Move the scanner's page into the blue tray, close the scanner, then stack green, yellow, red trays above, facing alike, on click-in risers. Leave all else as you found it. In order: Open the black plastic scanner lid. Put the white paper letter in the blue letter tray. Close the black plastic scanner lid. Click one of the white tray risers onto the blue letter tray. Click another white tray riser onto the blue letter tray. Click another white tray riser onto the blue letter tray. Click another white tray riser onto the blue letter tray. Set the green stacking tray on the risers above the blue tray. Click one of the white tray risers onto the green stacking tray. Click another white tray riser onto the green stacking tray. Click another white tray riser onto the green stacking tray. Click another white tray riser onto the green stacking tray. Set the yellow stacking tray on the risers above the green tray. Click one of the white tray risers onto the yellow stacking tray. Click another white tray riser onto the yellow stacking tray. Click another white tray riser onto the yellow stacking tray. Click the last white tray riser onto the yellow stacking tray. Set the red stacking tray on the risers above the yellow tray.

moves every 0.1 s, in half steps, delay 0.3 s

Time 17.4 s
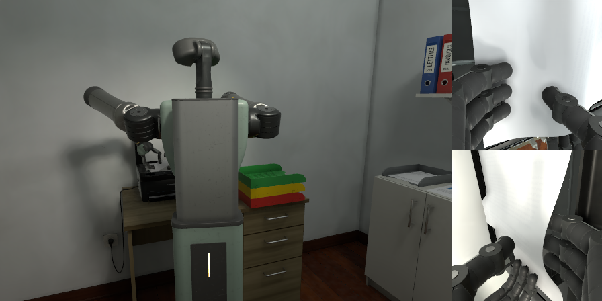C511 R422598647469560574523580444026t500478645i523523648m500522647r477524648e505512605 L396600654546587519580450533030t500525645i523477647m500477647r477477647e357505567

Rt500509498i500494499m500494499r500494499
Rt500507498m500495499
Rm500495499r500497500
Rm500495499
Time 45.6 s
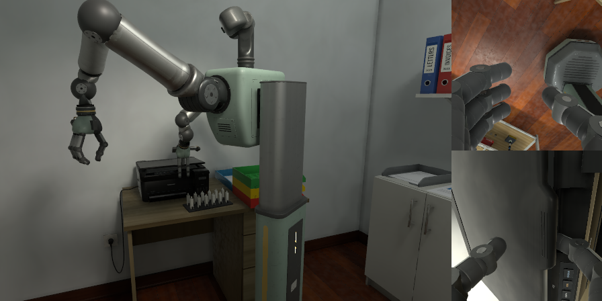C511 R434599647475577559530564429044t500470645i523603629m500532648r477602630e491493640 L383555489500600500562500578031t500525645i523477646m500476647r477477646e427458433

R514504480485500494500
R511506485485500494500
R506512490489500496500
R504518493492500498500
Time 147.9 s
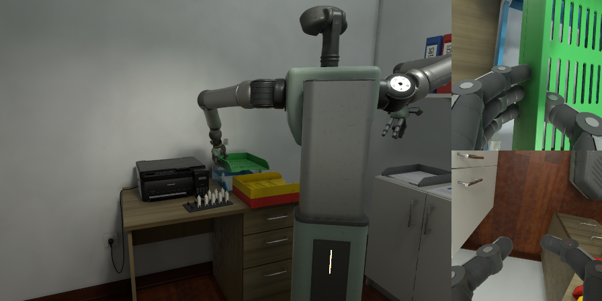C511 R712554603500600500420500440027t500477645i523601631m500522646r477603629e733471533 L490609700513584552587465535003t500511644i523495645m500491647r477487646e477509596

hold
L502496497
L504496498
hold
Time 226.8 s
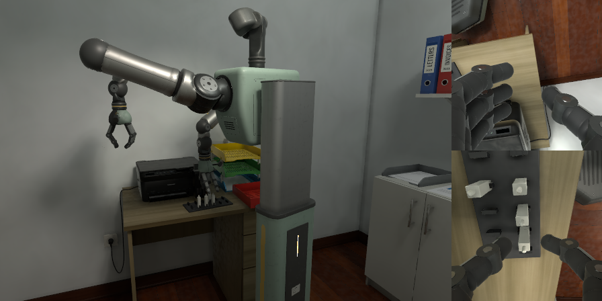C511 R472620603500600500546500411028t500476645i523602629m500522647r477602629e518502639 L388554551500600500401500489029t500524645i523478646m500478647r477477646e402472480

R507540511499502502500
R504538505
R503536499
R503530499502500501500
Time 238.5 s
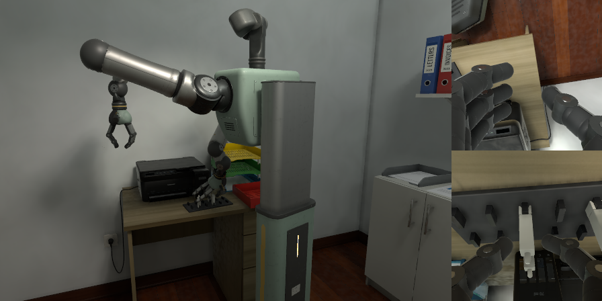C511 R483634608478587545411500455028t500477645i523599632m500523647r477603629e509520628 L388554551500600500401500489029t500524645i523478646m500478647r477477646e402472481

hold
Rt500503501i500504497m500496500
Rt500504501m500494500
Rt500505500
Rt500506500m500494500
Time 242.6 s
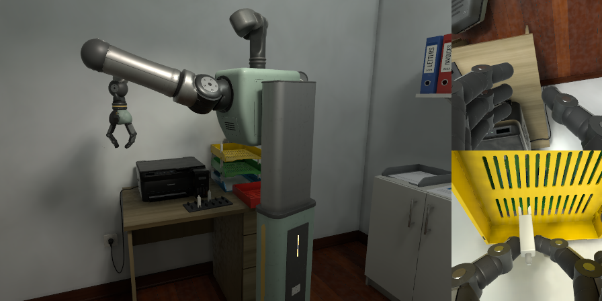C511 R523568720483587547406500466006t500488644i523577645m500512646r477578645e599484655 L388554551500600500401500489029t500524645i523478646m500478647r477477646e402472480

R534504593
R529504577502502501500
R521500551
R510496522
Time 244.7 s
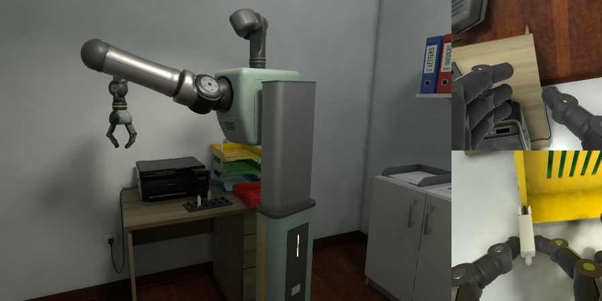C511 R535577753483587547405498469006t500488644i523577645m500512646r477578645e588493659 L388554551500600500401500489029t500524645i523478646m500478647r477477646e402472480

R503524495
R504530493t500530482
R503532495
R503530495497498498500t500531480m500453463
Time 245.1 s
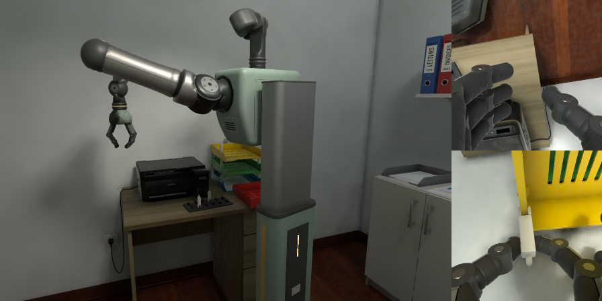C511 R535579753482586548405498469006t500488644i523577645m500512646r477578645e588495659 L388554551500600500401500489029t500524645i523478646m500478647r477477646e402472480

hold
hold
R503522495t500524487m500462476
R502514497t500509496m500485494
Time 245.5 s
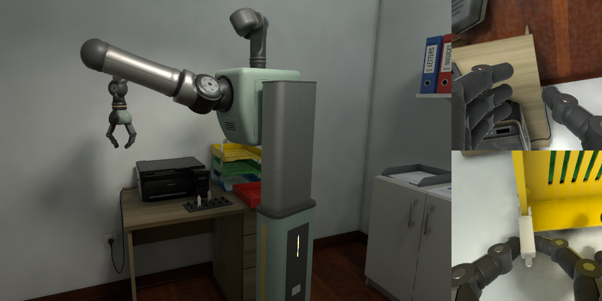C511 R535579753482586548405498469006t500488643i523577645m500512646r477578645e588495659 L388554550500600500401500489029t500524645i523478646m500478647r477477646e402472481

R503506499t500500501m500500501
R503500499t500499500
Rm500500499
R501496498t500500499m500500499
R502472497t500498500m500502499
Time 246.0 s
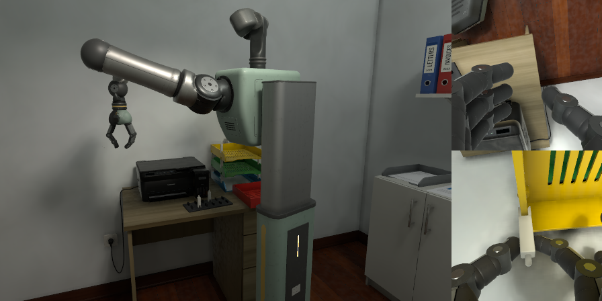C511 R535579753482586547405498468009t500487644i523577645m500513646r477578645e588495659 L388554551500600500401500489029t500524645i523478646m500478647r477477646e402472481

R500446493t500493500i500508496m500507499r500508496
R487444462t500489501i500514492m500509500r500514492
R474458429500498500500t500492501i500514492m500506500r500514492e528470491
R464476410t500496501i500513491r500513492e529474489
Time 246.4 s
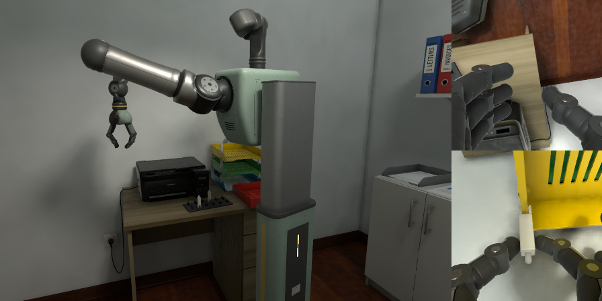C511 R535577753482587547405498468013t500485644i523577645m500515647r477578645e588494659 L388554551500600499401500489029t500524645i523478646m500478647r477477646e402472480

R459490400500498500500i500511492r500510493
R457498394500496500500i500509493r500509494
R456500393500496500500r500507495
R455498395498496499500i500504497
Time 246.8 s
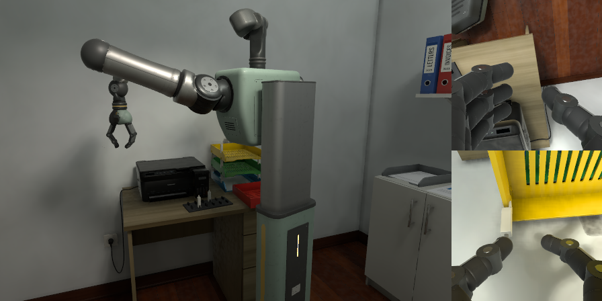C511 R530568740482586547406498467028t500476645i523592637m500522646r477592637e595488657 L388554551500600500401500489029t500524645i523478646m500478647r477477646e402472480

R456498396i500503498e485490503
R456498396500496500500r500501499e477484503
R456500393
R456500396498496499500
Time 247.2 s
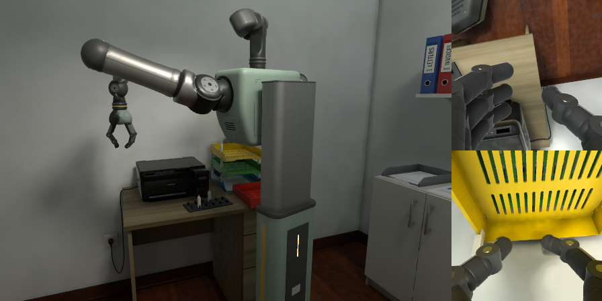C511 R520568718481586547406498465028t500476645i523601630m500522646r477602630e599487656 L388554551500600500401500489029t500524645i523478646m500478647r477477646e402472480

R456500396
R456508396500498500500e442486508
R458516397500496500500e431486506
R459528400
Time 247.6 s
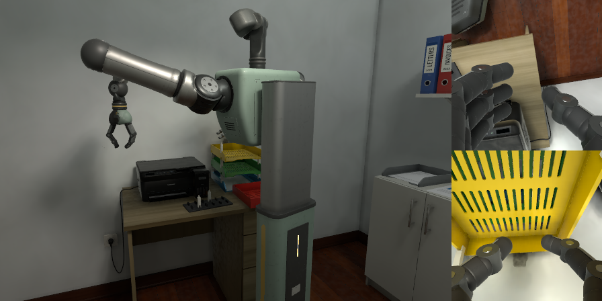C511 R510568696480586546407499463028t500476645i523603629m500522646r477601631e594484656 L388554551500600500401500489029t500524645i523478646m500478647r477477646e402472480

R459540402498498499500
R460548405500496500500
R463552409500496500500e397502494
R467562414e386500485
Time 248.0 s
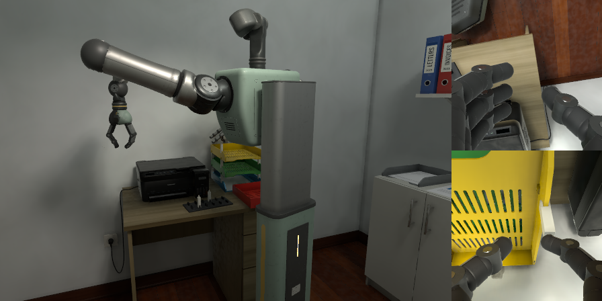C511 R500571674479586546408499461028t500476645i523603629m500522646r477601631e580481658 L388554551500600500401500489029t500524645i523478646m500478647r477477646e402472480

R467570421500498500500e392522483
R470576425e403546483
R470580427500498500500e405562477
R473580431500498500500e410566471
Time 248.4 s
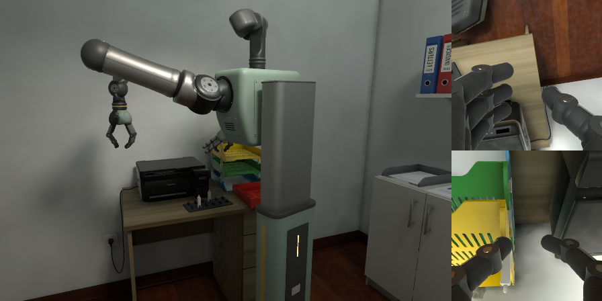C511 R492583654479586546409500459028t500476645i523603629m500522646r477601630e558483656 L388554551500600500401500489029t500524645i523478646m500478647r477477646e402472480

R472580428e414568464
R472578428499496502500e424568460 Le500498504
R472578428
R478570439
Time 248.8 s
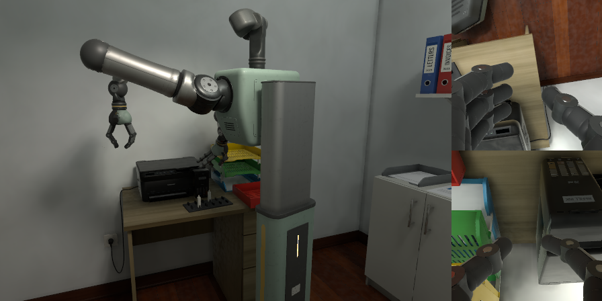C511 R485601638479586546409500458028t500476645i523603629m500522646r477601630e536495651 L388554551500600500401500489029t500524645i523478646m500478647r477477646e402472480

R480550451500498500500
R493528473
hold
R503500499
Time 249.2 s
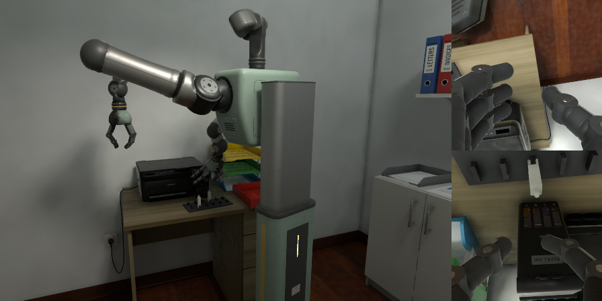C511 R478617624478586545410500456028t500476645i523603629m500522646r477601630e521509641 L388554551500600500401500489029t500524645i523478646m500478647r477477646e402472480

hold
R503502499
R503518499
R504536500
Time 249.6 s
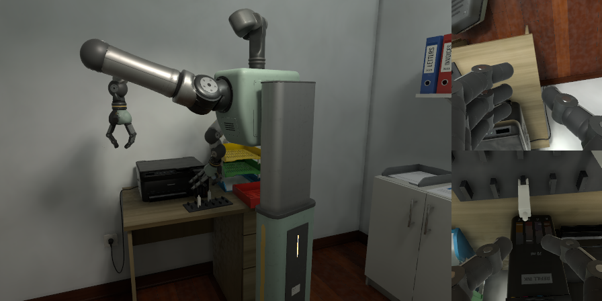C511 R477621620478586545410500456028t500476645i523603629m500522646r477601630e518513639 L388554551500600500401500489029t500524645i523478646m500478647r477477646e402472480

R504540500
R504538500e498522492
R503534499
R503528499
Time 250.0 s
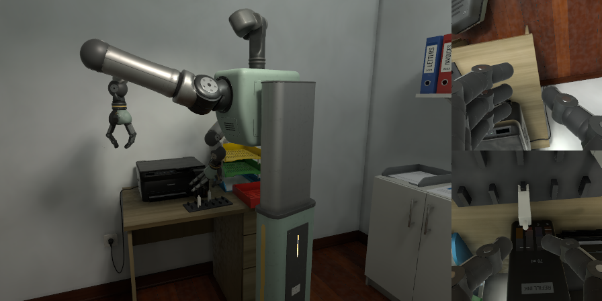C511 R477624620478586545410500456028t500476645i523603629m500522646r477601630e519516638 L388554551500600500401500489029t500524645i523478646m500478647r477477646e402472480

R503514499
hold
hold
hold
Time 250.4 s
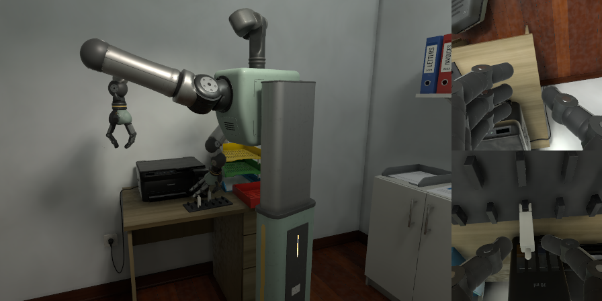C511 R477633620478586545410500456028t500476645i523603629m500522646r477601630e518521637 L388554551500600500401500489029t500524645i523478646m500478647r477477646e402472480

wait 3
R504498500
hold
R503498499
hold
Rt500504500m500498500
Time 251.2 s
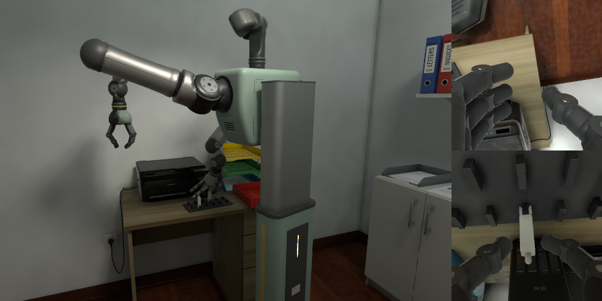C511 R477634620478586545410500455028t500476645i523603629m500522646r477601630e519521637 L388554551500600500401500489029t500524645i523478646m500478647r477477646e402472480

Rt500505500m500496500
Rt500505500
Rt500505500m500496500
Rt500505500m500496500
Rt500505500m500496500
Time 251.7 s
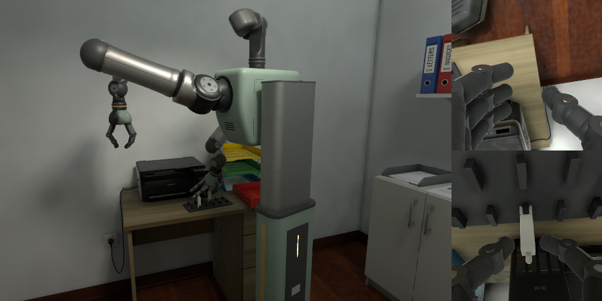C511 R477633620478586545410500456025t500478645i523603629m500521646r477601630e519521637 L388554551500600500401500489029t500524645i523478646m500478647r477477646e402472480

Rt500505500m500496500
Rt500505500m500496500
Rt500503500m500499500
Rt500512495i500498501m500482492r500499500
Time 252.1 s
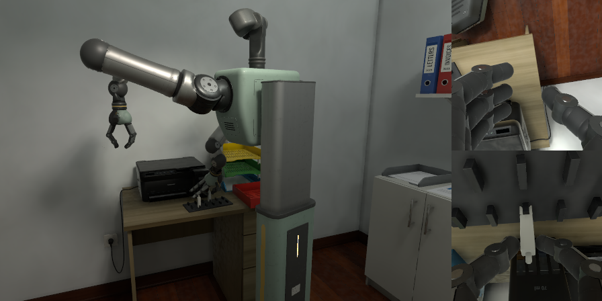C511 R477633620478586545410500455013t500485645i523603629m500516646r477601630e519521637 L388554551500600500401500489029t500524645i523478646m500478647r477477646e402472480

Rt500524487i500496504m500464478r500497502
Rt500532478i500494505m500454464r500494505
R503486499t500531479i500494505m500455466r500495504
R503462499t500531480i500494505m500454466r500496503
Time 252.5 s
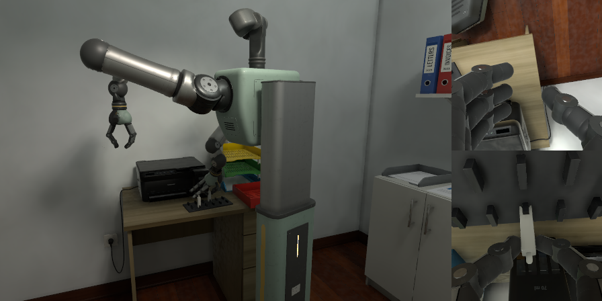C511 R477633620478586545410500455009t500487645i523601630m500514646r477599632e519521637 L388554551500600500401500489029t500524645i523478646m500478647r477477646e402472480

R503436506i500494505r500496502
R504418521i500493505e512436523
R503408534e521422528
R502404540
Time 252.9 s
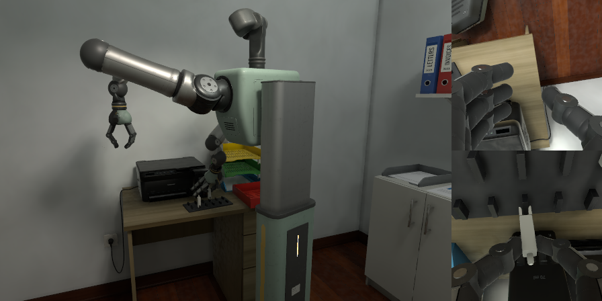C511 R477628620478587545411500455007t500489644i523595636m500513645r477591639e519519638 L388554551500600500401500489029t500524645i523478646m500478647r477477646e402472480

R501402542500502500500i500497502r500503498e529412522
R503402543e528396512
R502406548501502498500
R502414557501504498500
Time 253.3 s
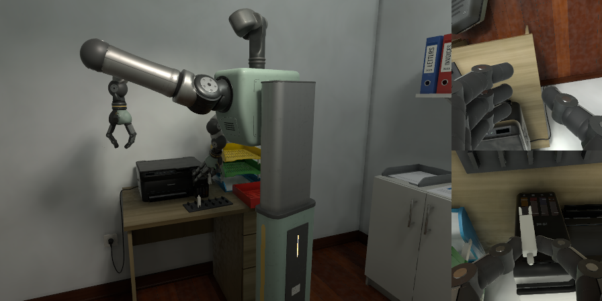C511 R477611627477586545411500455007t500489644i523589640m500513645r477585642e523504644 L388554551500600500401500489029t500524645i523478646m500478647r477477646e402472480

R503432571500504500500
R502446589500504500500
R499454597500504500500e564472521
R501456598500504500500e557480517
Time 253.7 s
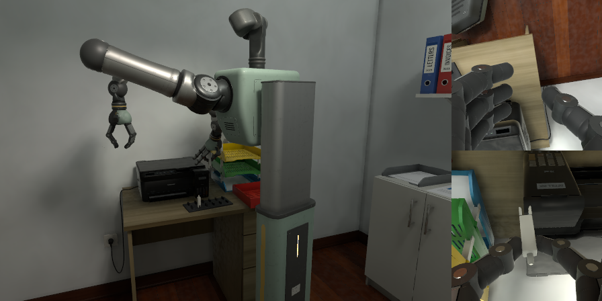C511 R477589639479586546410500457007t500489644i523587641m500513645r477585642e532485647 L388554551500600500401500489029t500524645i523478646m500478647r477477646e402472480

R499454597502504501500e556494519
R500456595502504501500e549496515
R502462600502504501500
R502470600500504500500
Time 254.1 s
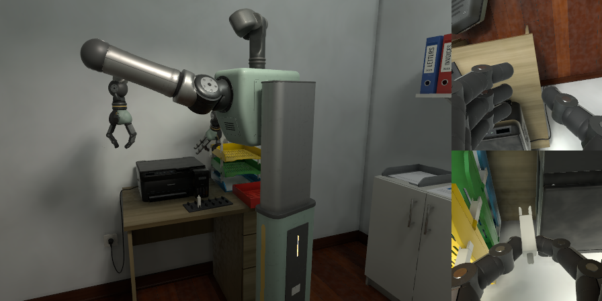C511 R477579660480587546408500460007t500489644i523587641m500513645r477585642e546479652 L388554551500600500401500489029t500524645i523478646m500478647r477477646e402472480

R500478604500504500500
R499486606502504501500
R502492605502504501500e496510502
R502492605500504500500e488512500
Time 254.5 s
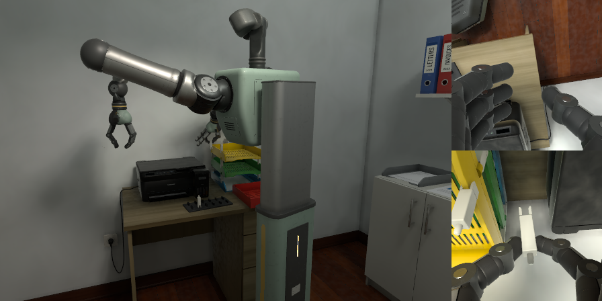C511 R476572682482587546407500463007t500489644i523587641m500513645r477586642e555478655 L388554551500600500401500489029t500524645i523478646m500478647r477477646e402472480

R499490601501504503500e479514500
R502492600502504501500
R501494593502504501500
R501496586
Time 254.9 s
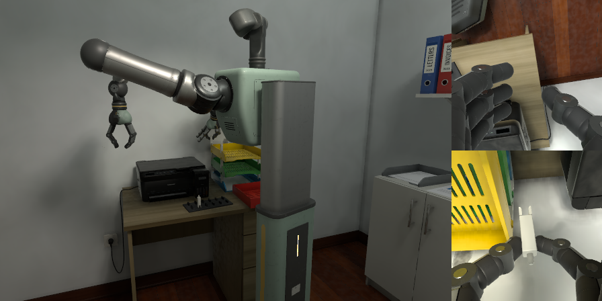C511 R476570705483587547406500465007t500489644i523587641m500513645r477586642e556480655 L388554551500600500401500489029t500524645i523478646m500478647r477477646e402472480

R500498576502502501500
R501498563502502501500
R502498545
R502498520500502500500
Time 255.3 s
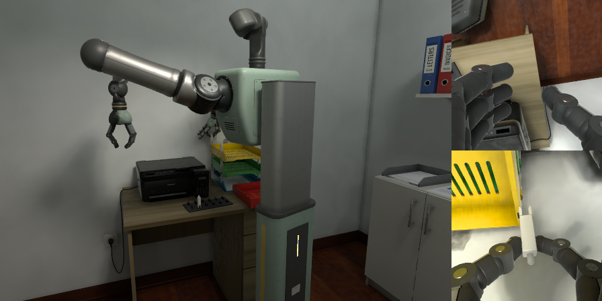C511 R475570725484587547405500468007t500489644i523587641m500513645r477586642e549484655 L388554551500600500401500489029t500524645i523478646m500478647r477477646e402472480

R503498502t500530481m500454464
hold
hold
hold
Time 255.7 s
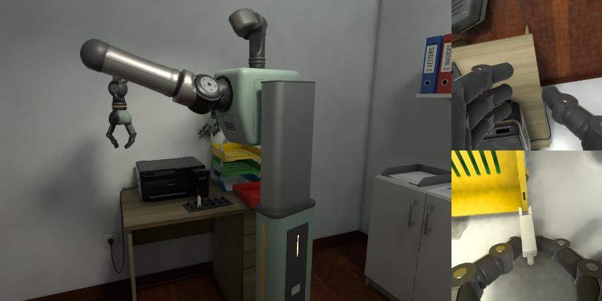C511 R475570733485587547405500469007t500489644i523587641m500513645r477586642e543489653 L388554551500600500401500489029t500524645i523478646m500478647r477477646e402472480

hold
R505500499
hold
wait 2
R504514500499500506500
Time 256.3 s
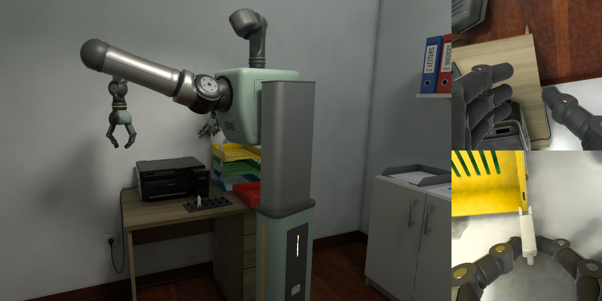C511 R475570733485587548405500469006t500489644i523587641m500513645r477586642e543489653 L388554551500600500401500489029t500524645i523478646m500478647r477477646e402472480

R506528501497500510500
R508530502
R504522500
R502520497499498502500
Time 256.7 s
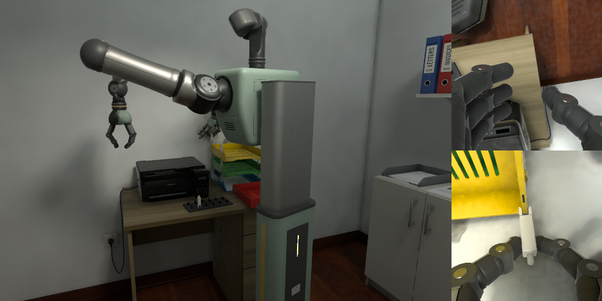C511 R475572733483586547405498469006t500489644i523587641m500513645r477586642e544489654 L388554551500600500401500489029t500524645i523478646m500478647r477477646e402472480

R502520497
R504520498
R505520496
R506526494
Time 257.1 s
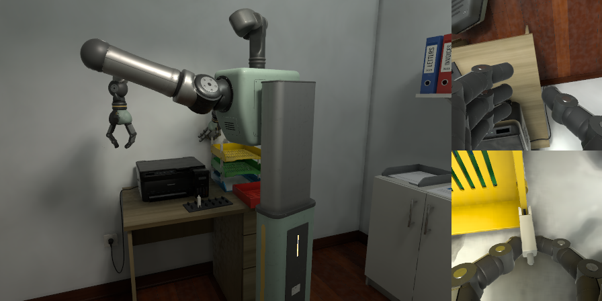C511 R476577734480587546405495469006t500489644i523587641m500513645r477586642e546493655 L388554551500600500401500489029t500524645i523478646m500478647r477477646e402472480

R505532496
R505532496498500499500t500530480m500454466
R504532498
hold
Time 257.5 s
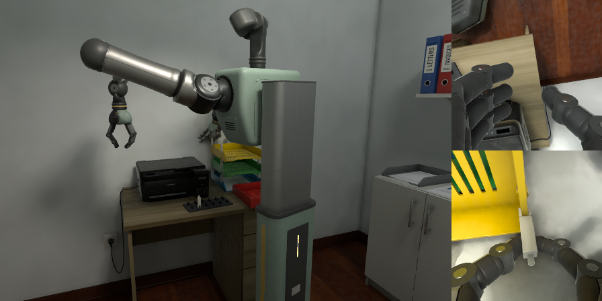C511 R476579733480586547405495469006t500490643i523587641m500513645r477586642e546494655 L388554550500600500401500489029t500524645i523478646m500478647r477477646e402472480

hold
R505522496t500523487m500463477r500502499
R504514498t500508497m500486495r500501500
R504506498t500499500m500499500
R505500499m500500501r500499500e489492496
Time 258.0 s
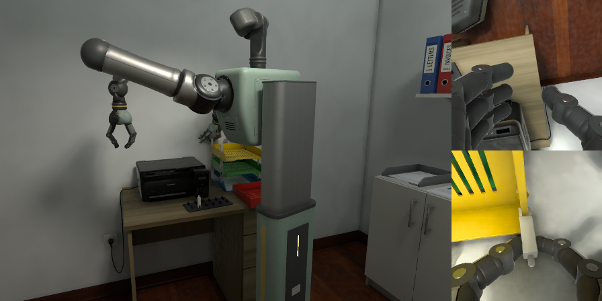C511 R476579733479585548405494469006t500490643i523587641m500513645r477586642e546495655 L388554551500600500401500489029t500524645i523478646m500478647r477477646e402472481

Rm500501500e489494496
R504494498t500500499
R504472498t500497500i500501499m500502499r500504498
R502450492t500491501i500506496m500506500r500506496
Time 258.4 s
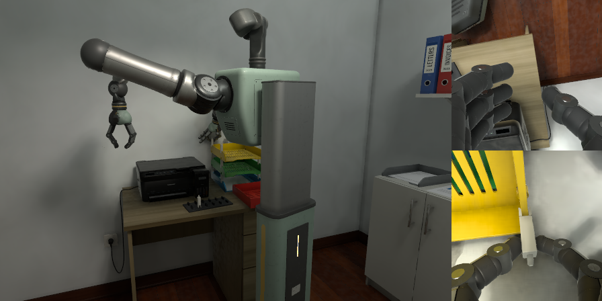C511 R476579733480586546405495469010t500487643i523587641m500515646r477585642e546494655 L388554551500600500401500489029t500524645i523478646m500478647r477477646e402472481

R501458462t500489501i500509494m500507500r500512493
R500484428499498497500t500492502i500509493m500504501r500516489
R497504406498496496500i500506495r500513490
R495516398497496498500i500504496r500508494
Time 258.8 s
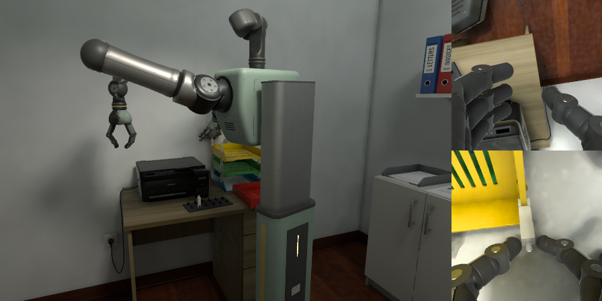C511 R476574733480586546405495469016t500485643i523588640m500518646r477583644e547490655 L388554551500600500401500489029t500524645i523478646m500478647r477477646e402472480

R494524395497498498500
R497524394497498498500r500504497e498494499
R495524393497496498500r500504497
R495522393497496498500r500504496
